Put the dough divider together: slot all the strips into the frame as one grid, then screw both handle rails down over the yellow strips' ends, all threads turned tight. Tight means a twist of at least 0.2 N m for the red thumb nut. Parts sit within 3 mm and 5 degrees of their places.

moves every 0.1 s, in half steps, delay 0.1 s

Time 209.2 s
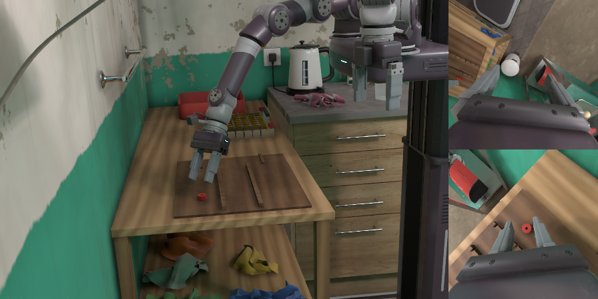C517 R475628579469583454417500555042e532529632 L576566519500600500541500409094e592452557

hold
hold
hold
hold
hold
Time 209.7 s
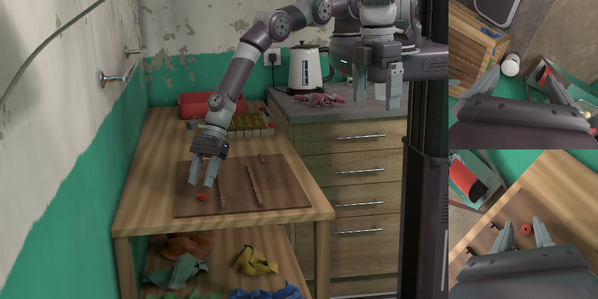C517 R475629579469583453417500555042e533531633 L576566519500600500541500409094e592452557

hold
R504498505
hold
hold
hold
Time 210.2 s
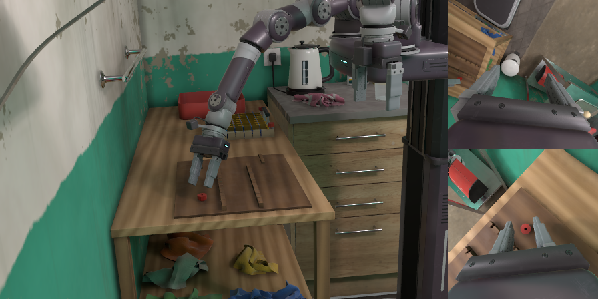C517 R475629580469583453417500555042e532531633 L576566519500600500541500409094e592452557

R501510504
R502524506
R502530506
R501530504
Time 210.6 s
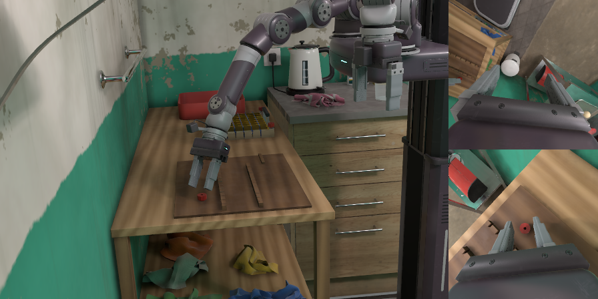C517 R475632580469583453417500555042e533534633 L576566519500600500541500409094e592452557

R503522501
R503510501
R503504501
hold
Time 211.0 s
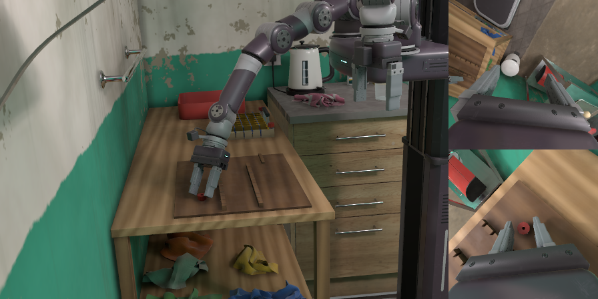C517 R475637580469583453417500555042e534540634 L576566519500600500541500409094e592452557

hold
R503498503500500500475
hold
hold
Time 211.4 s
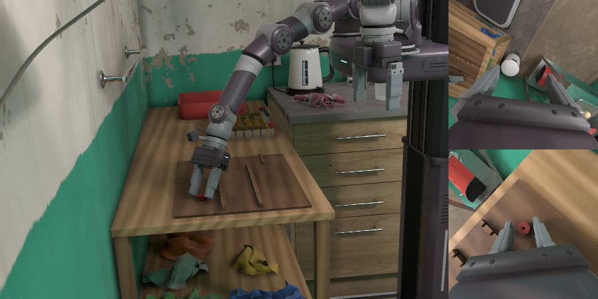C517 R475637580469583453417500555024e534541634 L576566519500600500541500409094e592452557

hold
hold
R501496502498500501492
hold
hold
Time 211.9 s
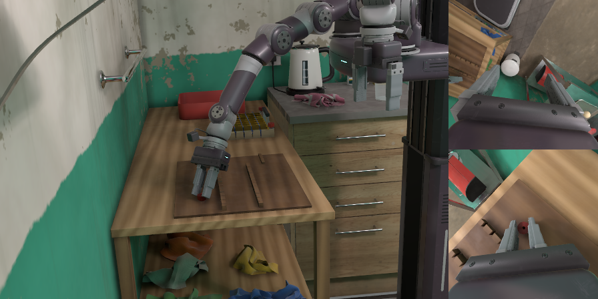C517 R474637580469583453417500555024e534541634 L576566519500600500541500409094e592452557

hold
R503484503
R503466503
R503436501
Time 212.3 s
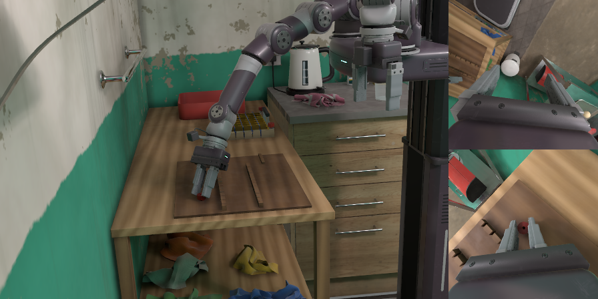C517 R474635580469582453417500555024e533536634 L576566519500600500541500409094e592452557

R503414503
R504404505
R506414504
R506434504
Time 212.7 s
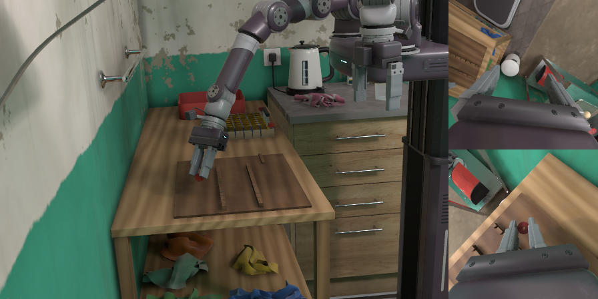C517 R474620580468582453417500555024e532522633 L576566519500600500541500409094e592452557

R506460504
R503482503
R501492502
hold
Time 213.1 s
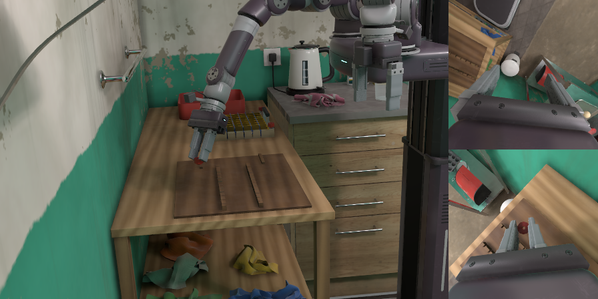C517 R475611580469583453417500555024e532512633 L576566519500600500541500409094e592452557

hold
B500499500
B500493500
B500481500
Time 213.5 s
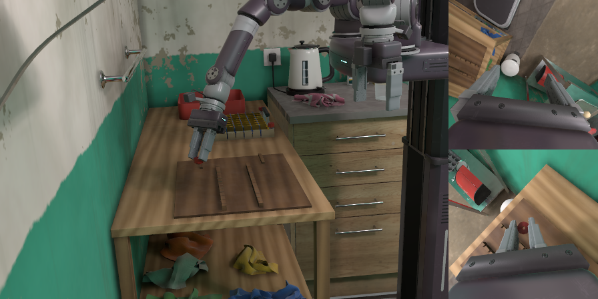C517 R475611580469583453417500555024e532512634 L576566519500600500541500409094e592452558

B500468500
B500456501
B500447501
B500440501
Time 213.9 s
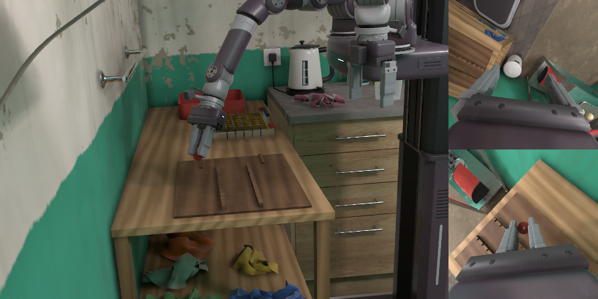C517 R474611592469583453417500555024e531512646 L575566531500600500541500409094e592451570

B500436500
B500438500
B500442501
B500448501
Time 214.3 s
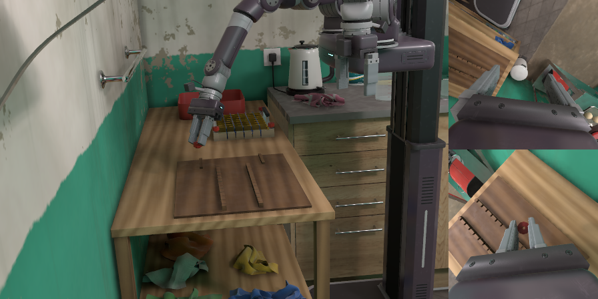C517 R472611622469582453416500555024e529512678 L574566561500600500541500409094e590452602

B500458500
B500469500
B500483500
R504500492503500501500
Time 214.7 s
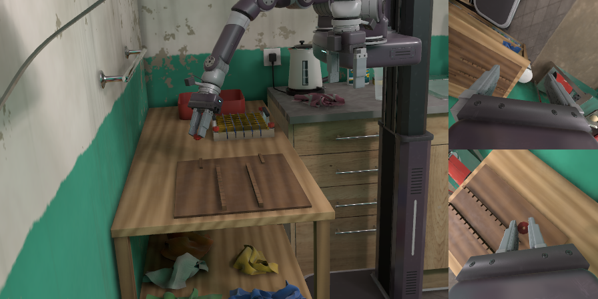C517 R471610639469582452416500555024e528512692 L573566579500600499542499409094e589452616

R504500492
hold
hold
hold
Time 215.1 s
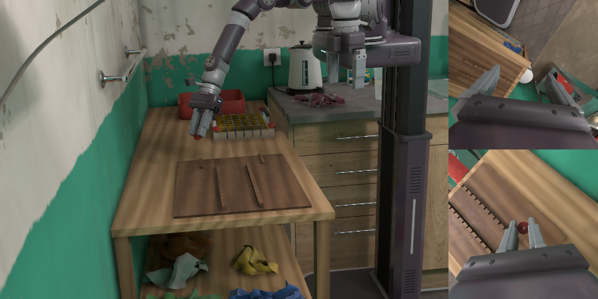C517 R471611638469583454416499555024e529512691 L573567577500600500542500409094e589452615

hold
hold
hold
hold
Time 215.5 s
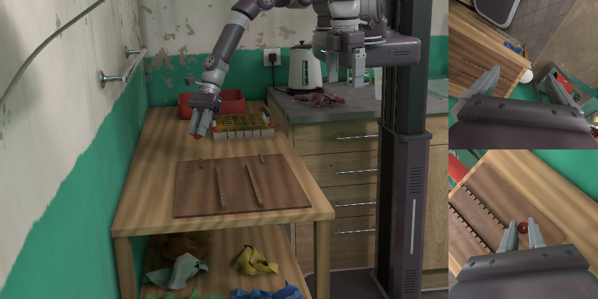C517 R471611639469583453416499555024e529512692 L573566578500600500541500409094e589452616

hold
R502498518
R503498537500502500500
R502500565500506500500
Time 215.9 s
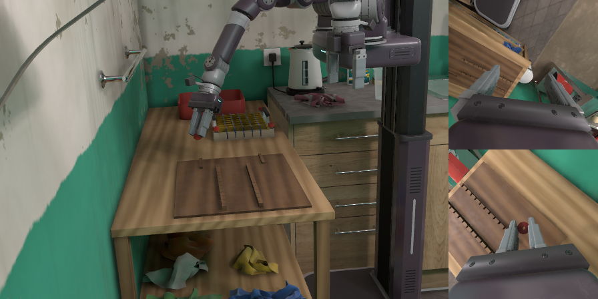C517 R471611641469583453416499555024e528511693 L573566577500600500542500409094e589452616

R503500590500508500500
R504502607500508500500
R505502615500508500500
R506502619500508500500
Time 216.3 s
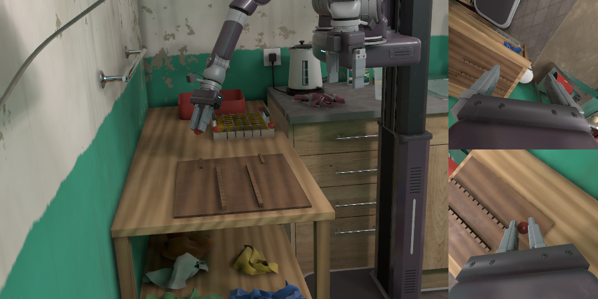C517 R471611660466583455420499559024e526506705 L573566578500600500541500409094e589452616

R506502617500508500500
R506504617502508499500
R504504618502508499500
R502502618500508500500
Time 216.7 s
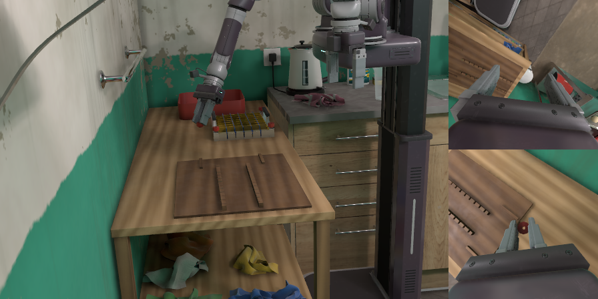C517 R472612681464582457423500564024e526504716 L573566578500600500542500409094e589452615

R504502618500508500500
R504502618502508499500
R505502619502508499500
R505504619500508500500
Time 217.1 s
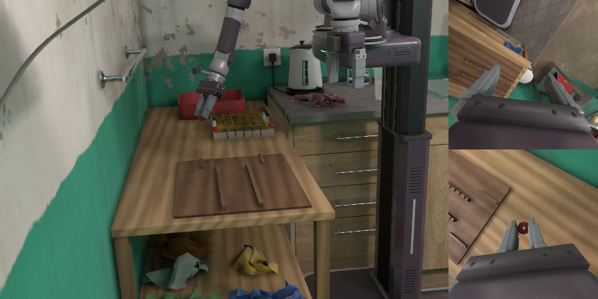C517 R473612706461582459427500568024e525502732 L573566578500600500542500409094e589452615

R504504618500508500500
R505502615502510499500
R504502618502510499500
R504502618500508500500
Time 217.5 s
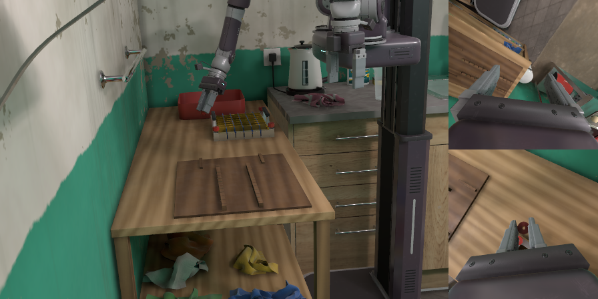C517 R474613731459582461431500572024e525502748 L573566578500600500542500409094e589452615

R503502616500508500500
R503502616502508499500
R504502618502510499500
R505502615500510500500
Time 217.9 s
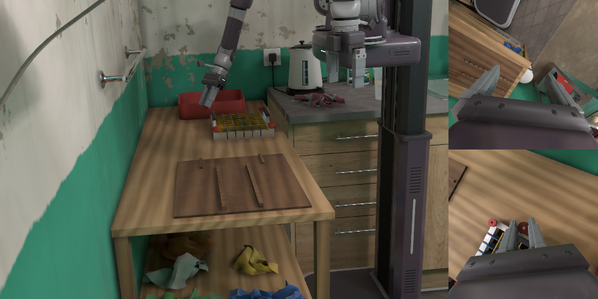C517 R475614759457583464436500577024e528505768 L573566578500600500542500409094e589452615

R505502615500508500500
R504502613502508499500
R504502611502508499500
R503508592500508500500
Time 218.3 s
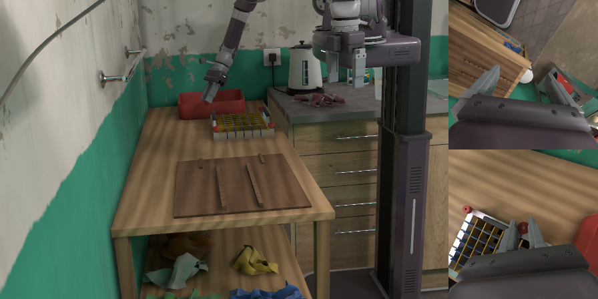C517 R475615783455583466441501581024e533510782 L573566578500600500541500409094e589452615

R503512573501506502500
R503518544
R502520516
R501514502
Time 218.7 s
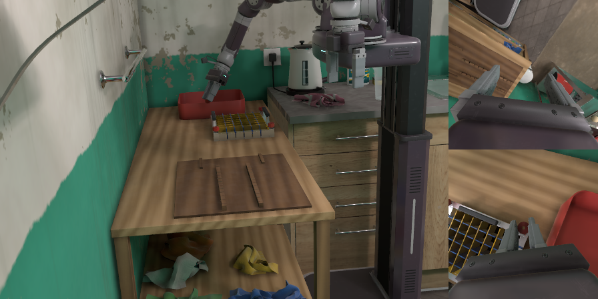C517 R476619797454582468443500582024e535518787 L573566578500600500542500409094e589452615

hold
hold
hold
hold
